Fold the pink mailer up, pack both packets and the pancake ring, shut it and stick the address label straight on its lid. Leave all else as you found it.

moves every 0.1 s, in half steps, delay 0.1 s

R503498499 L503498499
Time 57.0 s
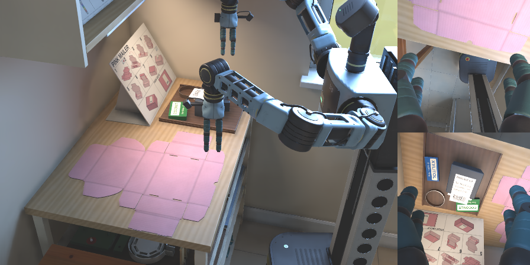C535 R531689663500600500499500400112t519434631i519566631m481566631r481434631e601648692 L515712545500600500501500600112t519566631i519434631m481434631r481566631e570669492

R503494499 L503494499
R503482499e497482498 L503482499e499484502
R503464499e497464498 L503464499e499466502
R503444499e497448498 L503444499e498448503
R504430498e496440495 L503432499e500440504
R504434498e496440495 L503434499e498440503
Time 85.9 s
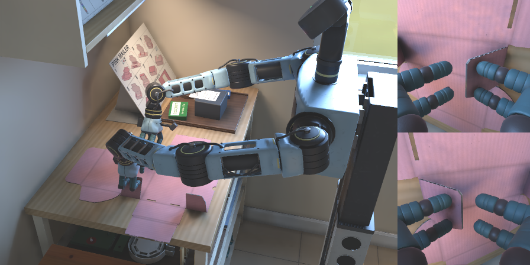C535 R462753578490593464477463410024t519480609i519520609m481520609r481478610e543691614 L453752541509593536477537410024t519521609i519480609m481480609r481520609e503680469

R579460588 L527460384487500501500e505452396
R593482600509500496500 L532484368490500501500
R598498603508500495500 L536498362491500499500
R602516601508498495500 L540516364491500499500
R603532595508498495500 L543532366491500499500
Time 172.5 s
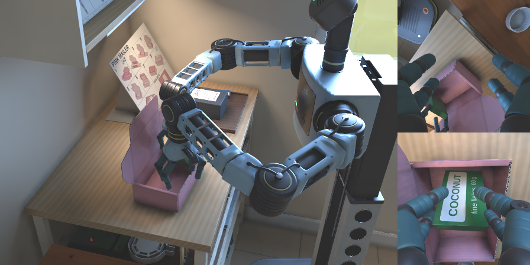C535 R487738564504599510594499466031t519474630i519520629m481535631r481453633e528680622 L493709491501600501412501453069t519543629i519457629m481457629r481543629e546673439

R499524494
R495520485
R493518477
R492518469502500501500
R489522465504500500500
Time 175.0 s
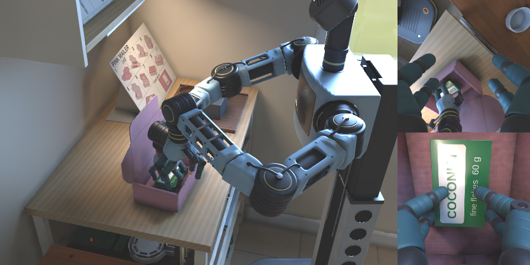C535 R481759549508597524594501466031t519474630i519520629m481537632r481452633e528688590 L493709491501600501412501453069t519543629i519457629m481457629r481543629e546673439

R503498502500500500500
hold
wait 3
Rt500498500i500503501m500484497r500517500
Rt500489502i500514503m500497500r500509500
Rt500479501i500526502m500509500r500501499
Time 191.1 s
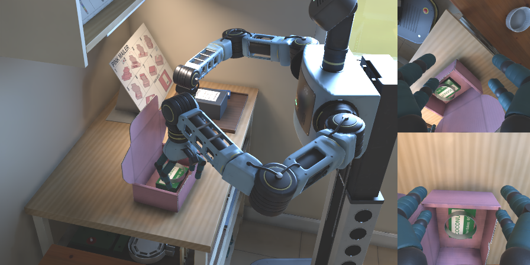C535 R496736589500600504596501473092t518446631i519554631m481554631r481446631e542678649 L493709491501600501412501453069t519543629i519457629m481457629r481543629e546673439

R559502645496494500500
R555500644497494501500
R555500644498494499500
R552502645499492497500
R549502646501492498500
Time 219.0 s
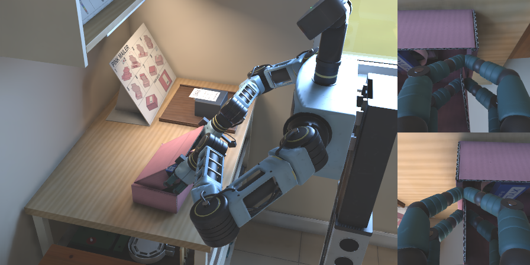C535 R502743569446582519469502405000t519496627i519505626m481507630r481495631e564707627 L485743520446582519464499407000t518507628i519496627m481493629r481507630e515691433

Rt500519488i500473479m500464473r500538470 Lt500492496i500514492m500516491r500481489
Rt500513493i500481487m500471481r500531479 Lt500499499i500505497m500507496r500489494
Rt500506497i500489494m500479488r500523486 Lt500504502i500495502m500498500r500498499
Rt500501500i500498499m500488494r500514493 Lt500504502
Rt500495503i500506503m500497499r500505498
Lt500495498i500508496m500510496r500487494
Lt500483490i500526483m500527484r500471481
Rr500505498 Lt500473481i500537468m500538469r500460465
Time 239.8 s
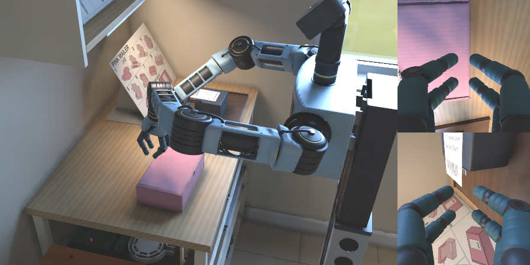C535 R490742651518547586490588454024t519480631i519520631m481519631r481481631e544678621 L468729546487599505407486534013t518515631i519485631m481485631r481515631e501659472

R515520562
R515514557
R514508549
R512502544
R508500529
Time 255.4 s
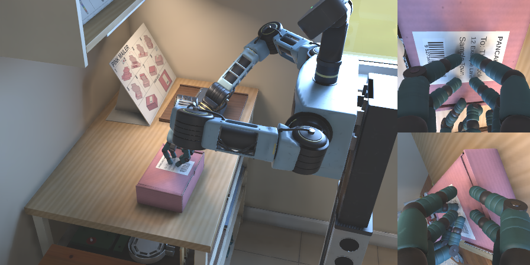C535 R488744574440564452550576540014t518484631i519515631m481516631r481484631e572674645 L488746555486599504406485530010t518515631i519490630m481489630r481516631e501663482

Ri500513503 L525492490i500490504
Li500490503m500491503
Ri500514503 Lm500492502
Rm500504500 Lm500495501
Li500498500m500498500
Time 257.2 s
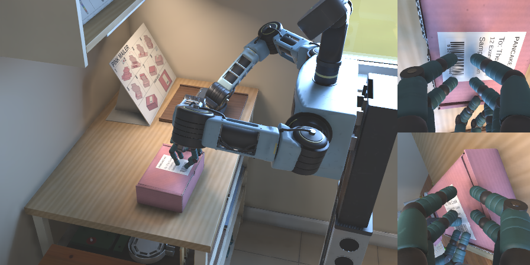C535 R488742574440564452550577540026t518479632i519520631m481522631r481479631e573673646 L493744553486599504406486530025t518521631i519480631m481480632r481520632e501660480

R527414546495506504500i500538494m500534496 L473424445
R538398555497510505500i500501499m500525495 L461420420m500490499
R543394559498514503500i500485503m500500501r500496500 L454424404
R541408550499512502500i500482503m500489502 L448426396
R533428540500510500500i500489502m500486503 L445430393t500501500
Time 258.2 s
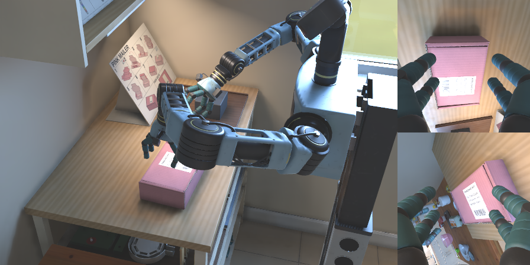C535 R496718590434562457552579534070t518457631i519543631m481544631r481457631e596665652 L476716522487599505406486530069t518543631i519457631m481457631r481543631e507650446

L490486475
hold
hold
R501498498
hold
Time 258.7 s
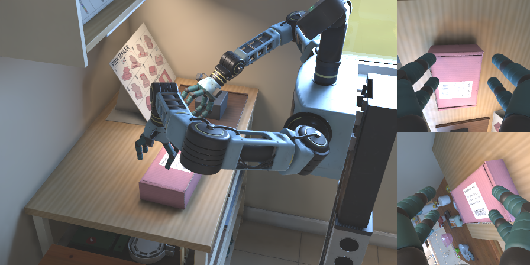C535 R496718590434562457552579534069t518457631i519543631m481543631r481457631e596665652 L474714518487599504405486530069t518543631i519457631m481457631r481543631e508649444

hold
hold
L503498499
hold
hold
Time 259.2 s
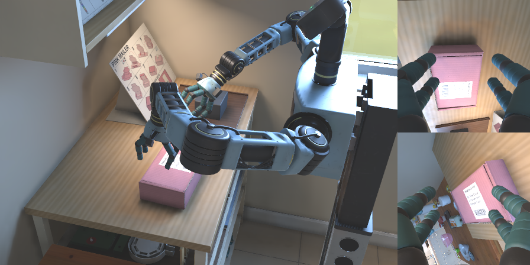C535 R496718590434562457552579534069t518457631i519543631m481543631r481457631e596665652 L474714518487599504405486530069t518543631i519457631m481457631r481543631e508649444

hold
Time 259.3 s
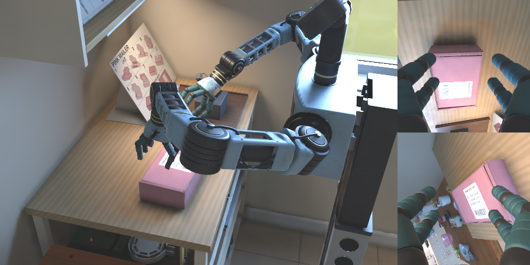C535 R496718590434562457552579534069t518457631i519543631m481543631r481457631e596665652 L474714518487599504405486530069t518543631i519457631m481457631r481543631e508649444

L504500498
done
